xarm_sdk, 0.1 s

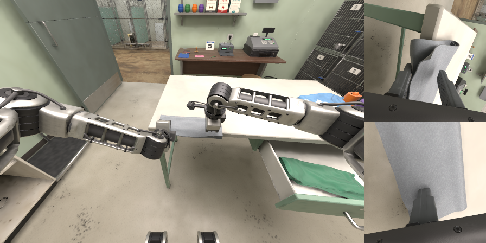R 498 -116 857, 29 -3 -96, 95 -9 30, 0. L 501 63 844, 83 -8 -55, 55 -6 83, 44. Base. Head 0 43. Camera 123 0 1245, 73 0 -68, 0 -100 0
right.set_servo_cartesian([498.1, -115.7, 856.8, 162.8, -0.1, 84.4])
right.set_gripper_position(0)
left.set_servo_cartesian([501.0, 63.1, 843.8, 123.7, -0.2, 84.3])
left.set_gripper_position(337)
base.move(0.0, 0.0, 0.0)
head.move(-0.1, 42.9)

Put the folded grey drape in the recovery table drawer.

right.set_servo_cartesian([498.4, -115.6, 855.8, 162.8, -0.1, 84.4])
left.set_servo_cartesian([497.8, 62.9, 847.9, 123.8, -0.2, 84.4])
left.set_gripper_position(276)
base.move(0.1, 0.0, 0.0)
head.move(0.0, 42.8)
